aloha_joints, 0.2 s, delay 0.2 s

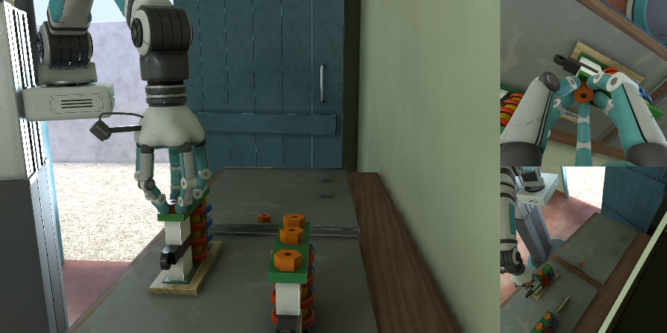R joints 72 54 69 0 57 -113, 266 -637 153, 0 0 -100, 75 66 0, 26, tips 0 -20 147, 20 -7 147, 13 17 147, -12 17 147, -19 -6 147. Torso joints 771. Base. Camera 213 -1340 358, 24 95 -22, 97 -25 -3
[1.258, 0.941, 1.211, 0.000, 0.989, -1.979, 0.16, 0.000, -0.020, 0.147, 0.020, -0.007, 0.147, 0.013, 0.017, 0.147, -0.012, 0.017, 0.147, -0.019, -0.006, 0.147, 0.771, 0.000, 0.000, 0.000]

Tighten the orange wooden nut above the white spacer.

[1.258, 0.946, 1.211, 0.001, 0.984, -1.308, 0.04, 0.000, -0.005, 0.138, -0.001, 0.000, 0.134, 0.001, 0.000, 0.134, 0.001, -0.002, 0.134, 0.002, 0.000, 0.134, 0.771, 0.000, 0.000, 0.000]
